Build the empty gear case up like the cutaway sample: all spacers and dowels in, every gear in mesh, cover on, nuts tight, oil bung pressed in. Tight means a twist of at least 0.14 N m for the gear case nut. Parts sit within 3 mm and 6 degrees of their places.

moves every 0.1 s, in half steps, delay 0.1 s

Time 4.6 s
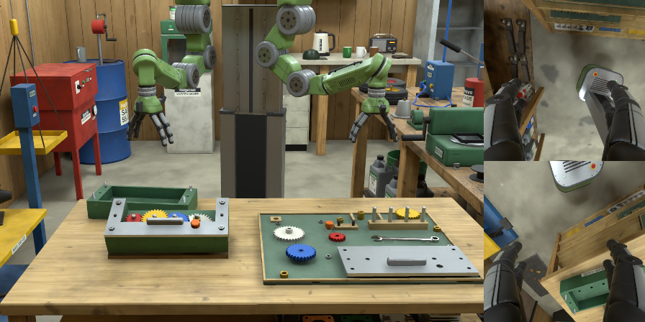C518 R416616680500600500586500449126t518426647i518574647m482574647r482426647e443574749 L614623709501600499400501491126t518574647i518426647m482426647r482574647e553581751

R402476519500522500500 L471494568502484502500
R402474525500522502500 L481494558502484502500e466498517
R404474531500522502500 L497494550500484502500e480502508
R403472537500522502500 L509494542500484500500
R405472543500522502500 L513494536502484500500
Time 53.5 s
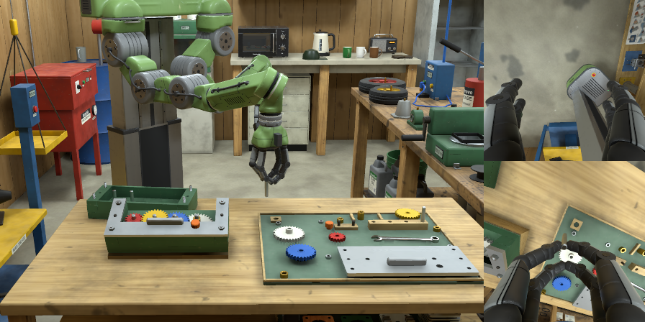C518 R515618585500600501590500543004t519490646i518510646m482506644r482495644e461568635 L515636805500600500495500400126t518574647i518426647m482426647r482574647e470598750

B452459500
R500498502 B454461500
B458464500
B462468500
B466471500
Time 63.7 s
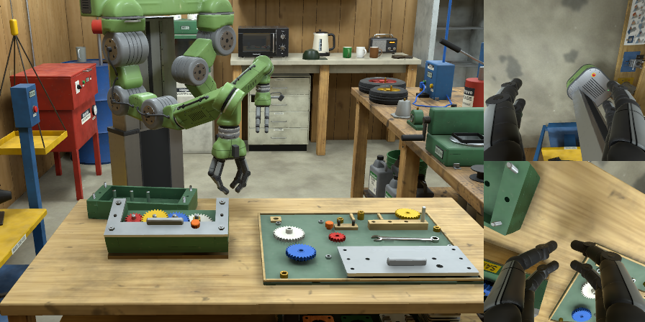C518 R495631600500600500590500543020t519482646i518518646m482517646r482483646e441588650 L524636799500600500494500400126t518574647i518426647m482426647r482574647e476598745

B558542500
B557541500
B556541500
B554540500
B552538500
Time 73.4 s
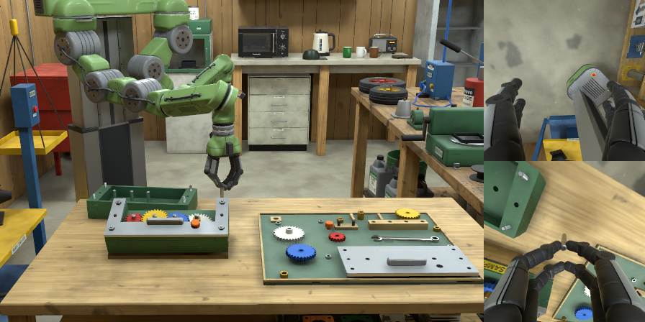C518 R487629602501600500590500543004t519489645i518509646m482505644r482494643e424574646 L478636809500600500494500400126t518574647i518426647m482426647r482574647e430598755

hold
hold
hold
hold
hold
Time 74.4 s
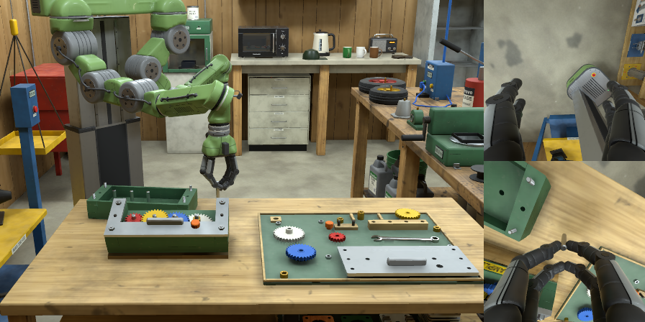C518 R485630602500600500590500543004t519489645i518509646m482505644r482494643e422574647 L477636809500600500494500400126t518574647i518426647m482426647r482574647e428598755

E525494
E557486
E590478
E616471
E627468
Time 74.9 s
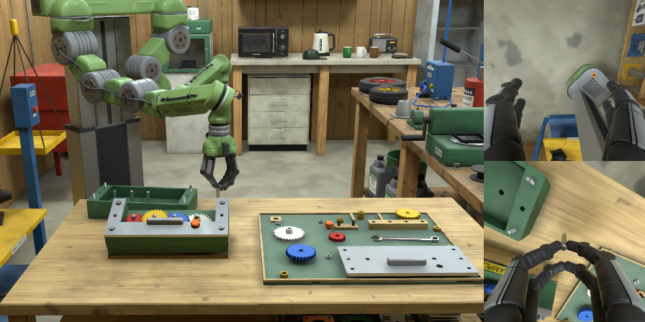C518 R485630602500600500590500543004t519489645i518509646m482505644r482494643e422574647 L477636809500600500494500400126t518574647i518426647m482426647r482574647e428598755

Rm500488494r500512494 E623469
Rm500489494r500511494 E603475
E570483
Rr500510494
Rt500512495m500490495
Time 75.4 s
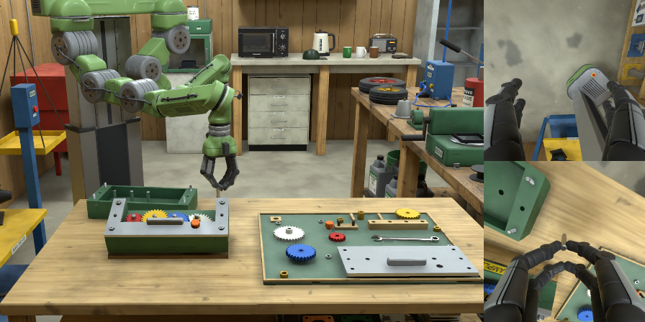C518 R485630602500600500590500543004t519489645i518509646m482505643r482494643e422574647 L477636809500600500494500400126t518574647i518426647m482426647r482574647e428598755

hold
Rm500491495r500509495
hold
hold
R494496501m500492495r500508495
R476488504500502500500m500491495r500509495
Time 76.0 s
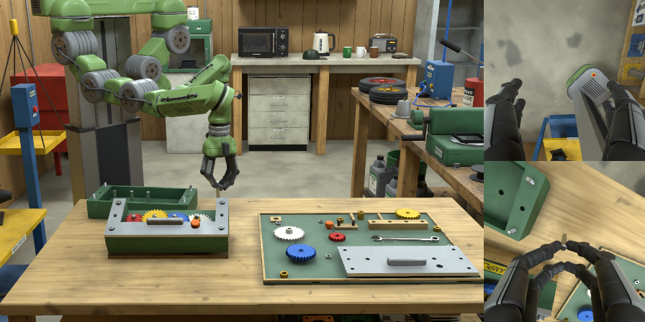C518 R485630602500600500590500543004t519489646i518510646m482505643r482494643e422574647 L477636809500600500494500400126t518574647i518426647m482426647r482574647e428598755

R454478507500504500500r500510495
R431466509500506500500m500490496
R416462513500506500500r500511496
R409466512502508501500
R406474512502508501500m500489495
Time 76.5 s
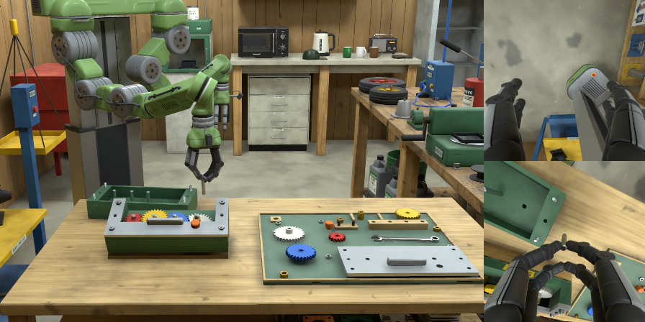C518 R469622605501600499592499539004t519489646i518510646m482505643r482494643e408580652 L477636809500600500494500400126t518574647i518426647m482426647r482574647e428598755

R407482511502508504500t500512494r500512495
R410486510502508504500m500489495r500511495
R426490510502508504500m500488495r500512495
R444494506
R469498504502502501500
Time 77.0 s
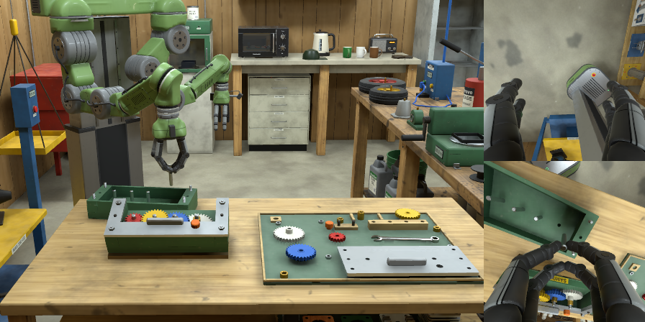C518 R448618607501600499594499533004t519489645i518510646m482506643r482494643e395581658 L476636809500600500494500400126t518574647i518426647m482426647r482574647e428598755

hold
hold
hold
R499522502e498496503
R500548503499500502500e495512506
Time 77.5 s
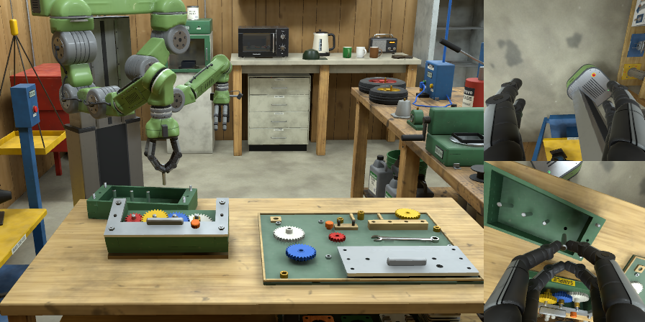C518 R445618608501600500595499532004t519489645i518510646m482506644r482494644e392581659 L477636809500600500494500400126t518574647i518426647m482426647r482574647e428598755

R502558504
R502558501
R502546501
R500532500500498500500
R499520502
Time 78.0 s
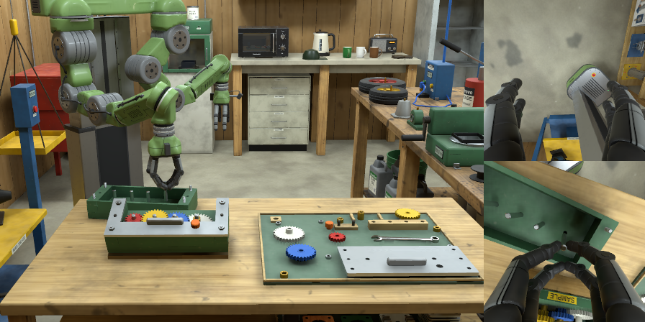C518 R445633608499600500595501532004t519489645i518510646m482506644r482494644e392588660 L477636809500600500494500400126t518574647i518426647m482426647r482574647e428598755

R499516502
R498516503
R497516500
R497516500
R497514500
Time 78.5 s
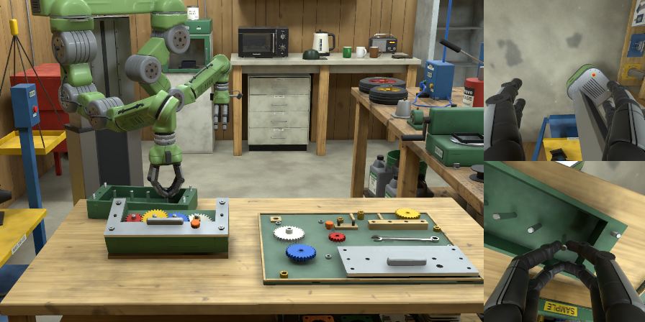C518 R445639608499600500595501533004t519489645i518510646m482506644r482494644e391591660 L476636809500600500494500400126t518574647i518426647m482426647r482574647e428598755

hold
hold
hold
Rt500509496i500487495m500490496r500509496
Rt500503499i500496499m500497499r500503499
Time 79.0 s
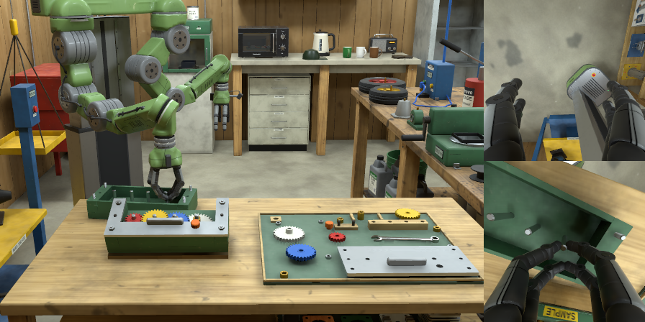C518 R445640608499600500595501533005t519489645i518510646m482506644r482494644e391592660 L477636809500600500494500400126t518574647i518426647m482426647r482574647e428598755

R499496502t500499500i500501500m500501500r500499500
Rt500499500m500501500r500499500
Rt500498500i500501500m500502500r500498500
R497496500t500498500i500502500m500502500r500498500
R497480500t500497500i500504500m500503500r500497500
R497464500m500504500r500496500
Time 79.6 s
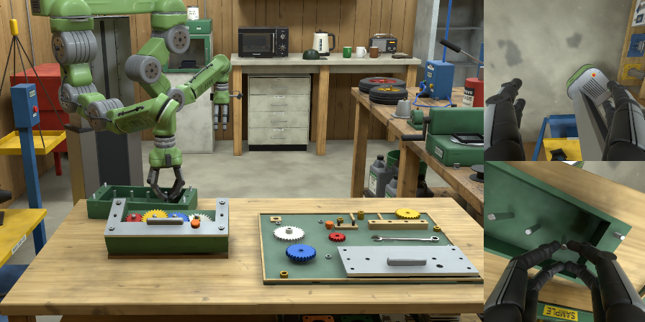C518 R445639608499600500595501533011t519486646i518513646m482509645r482491644e391591660 L477636809500600500494500400126t518574647i518426647m482426647r482574647e428598755

R500458500t500498500i500504500m500506501r500494501
R500462500t500498500m500506501r500494501
R499476502i500502500m500505501r500495501
Rm500504501r500496501
hold
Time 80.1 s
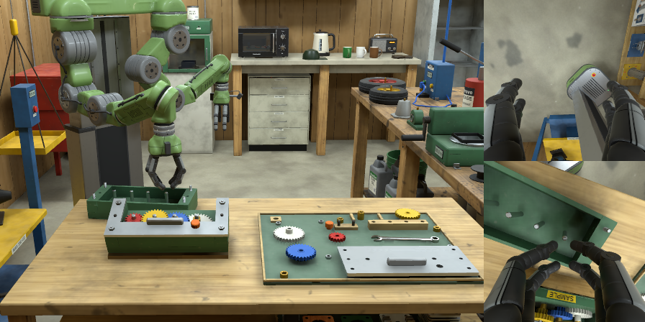C518 R445631608500600500595500533018t519483646i518517646m482515645r482485645e392587660 L477636809500600500494500400126t518574647i518426647m482426647r482574647e428598755

Rt500499501
Rr500499501
B503503500
B508508500
B514514500
B519519500
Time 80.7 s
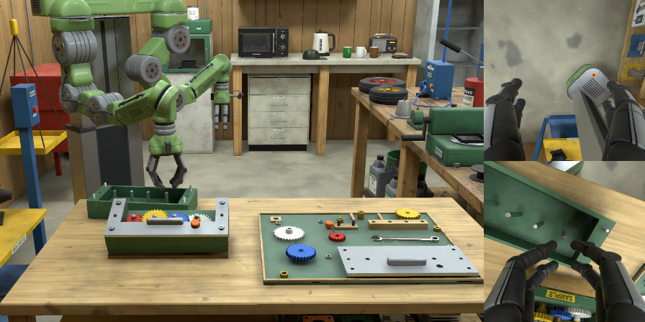C518 R447630608500600500595500533020t519482647i518517646m482517646r482482647e394587660 L478636809500600500494500400126t518574647i518426647m482426647r482574647e430598755

B525524500
B530529500
B534533501
B538537501
B542541500
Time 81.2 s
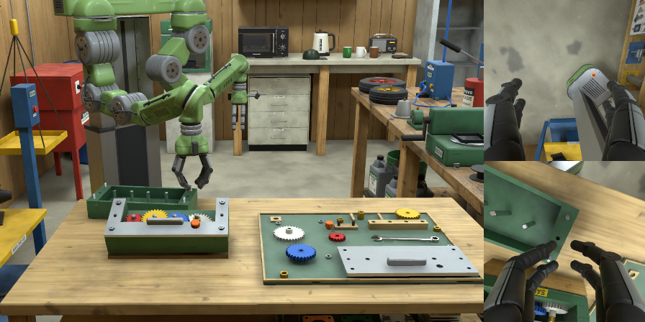C518 R467631608500600500594500533020t519482647i518517646m482517646r482482647e414587660 L498636809500600500494500400126t518574647i518426647m482426647r482574647e450598755

B545544500
B547546500
B548547501
B549549501
B550549500
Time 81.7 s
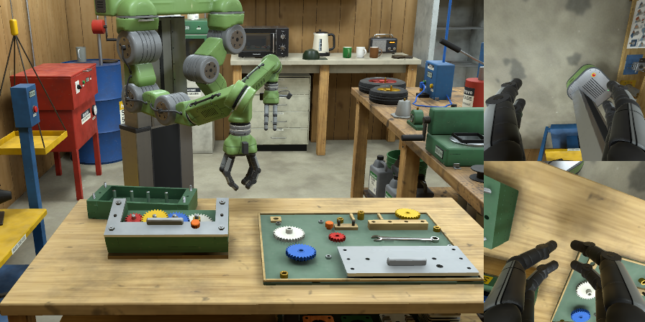C518 R503631608499600500594501533020t519482647i518517646m482517646r482482647e449587660 L533636810500600500494500400126t518574647i518426647m482426647r482574647e485598756

B551549500
B550548501
B547546500
B545544500
B543542500
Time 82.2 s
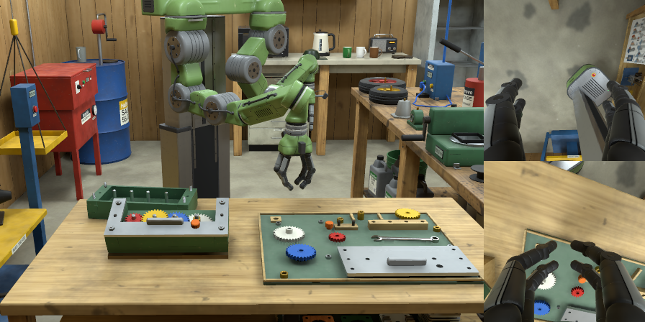C518 R541631608499600500594501533020t519482647i518517646m482517646r482482647e487587660 L572636810500600500495500400126t518574647i518426647m482426647r482574647e523598756

B539538501
B535534501
B531530500
B526526500
B521521500
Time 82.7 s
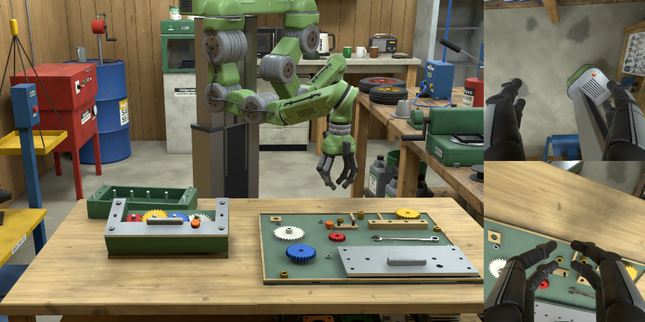C518 R571631609499600500594501533020t519482647i518517646m482517646r482482647e516587660 L601636810500600500495500400126t518574647i518426647m482426647r482574647e552598756

B515515500
B509509500
B504504500
hold
hold
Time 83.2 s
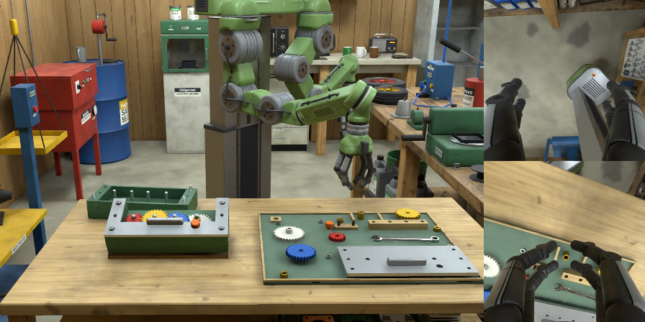C518 R581631609499600500594501533020t519482647i518517646m482517646r482482647e527587661 L611636811500600500495500400126t518574647i518426647m482426647r482574647e562598756

hold
hold
hold
hold
hold
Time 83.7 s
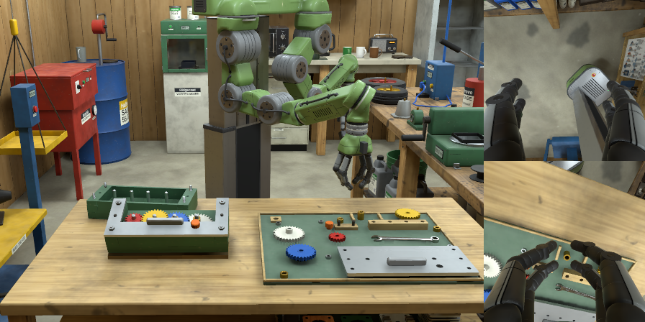C518 R581631609499600500594501533020t519482647i518517646m482517646r482482647e527587660 L611636810500600500495500400126t518574647i518426647m482426647r482574647e562598756

hold
E493501
E471505
E439510
E406515
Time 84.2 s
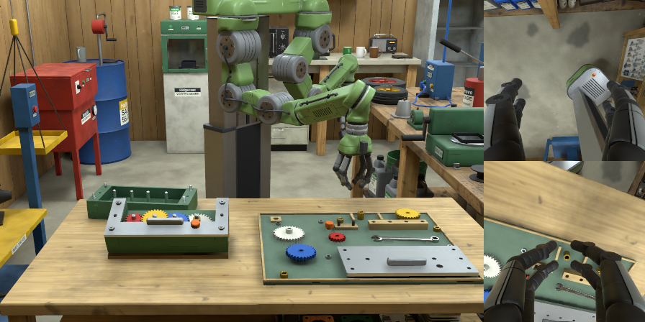C518 R580631609499600500594501533020t519482647i518517646m482517646r482482647e527587660 L611636810500600500495500400126t518574647i518426647m482426647r482574647e562598756

E383519
E377520
E388519
E415514
E450508
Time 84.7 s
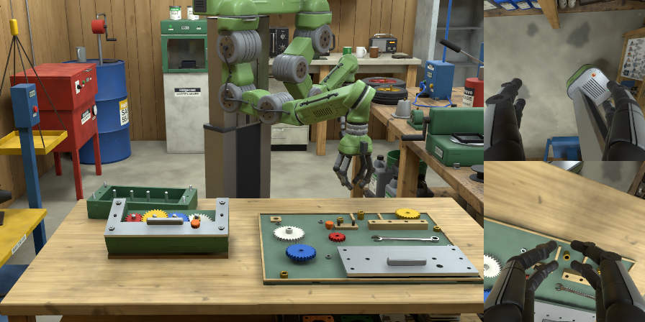C518 R581631609499600500594501533020t519482647i518517646m482517646r482482647e527587660 L611636810500600500495500400126t518574647i518426647m482426647r482574647e562598756

hold
hold
hold
hold
hold
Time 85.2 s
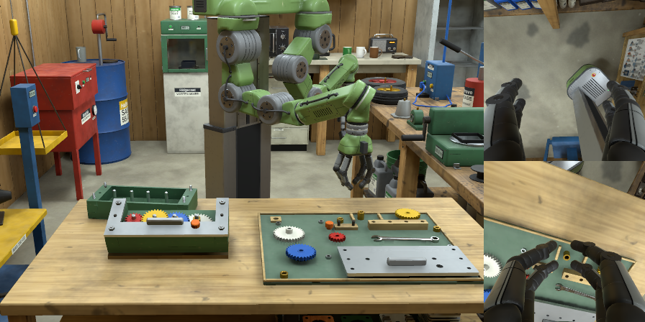C518 R581631609499600500594501533020t519482647i518517646m482517646r482482647e527587660 L611636810500600500495500400126t518574647i518426647m482426647r482574647e562598756

hold
R490500483496476496500t500502499i500499500r500502499
R482504462489450495500t500501500m500499501r500501500
R477506452487436491500
R474506449489430489500
R474508447489430487500
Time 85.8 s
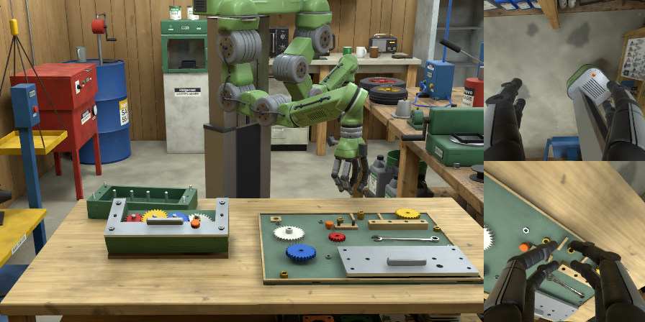C518 R576632599507600493570500571018t519483647i518517646m482517647r482483647e523589659 L611636810500600500495500400126t518574647i518426647m482426647r482574647e562598756

R474510447491430487500
R474512447492430485500
R474514447494432485500
R477516452494438485500
R479512460496448486500
